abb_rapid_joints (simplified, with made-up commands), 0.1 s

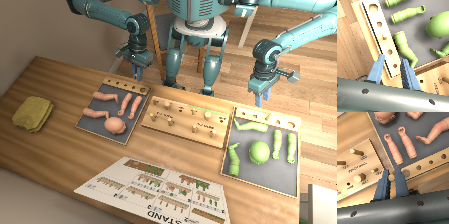R joints 101 38 -93 115 -103 91 -88, 463 -135 179, 36 -10 -93, -25 -97 0, 11. L joints 117 70 -117 122 76 -90 108, 418 364 145, 21 31 -93, 84 -54 1, 32. Torso joints 327. Base. Camera 832 176 755, -39 -21 -90, -32 95 -8
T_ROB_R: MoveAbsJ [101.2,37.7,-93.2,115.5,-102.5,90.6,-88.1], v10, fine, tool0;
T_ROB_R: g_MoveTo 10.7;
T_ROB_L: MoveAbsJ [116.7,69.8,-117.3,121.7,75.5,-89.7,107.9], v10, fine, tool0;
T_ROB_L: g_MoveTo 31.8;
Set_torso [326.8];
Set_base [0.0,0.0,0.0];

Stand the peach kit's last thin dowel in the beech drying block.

T_ROB_R: MoveAbsJ [100.2,29.4,-92.5,110.4,-102.9,88.7,-91.8], v400, fine, tool0;
T_ROB_R: g_MoveTo 0.0;
T_ROB_L: MoveAbsJ [116.2,75.1,-118.3,120.2,72.7,-88.8,103.8], v300, fine, tool0;
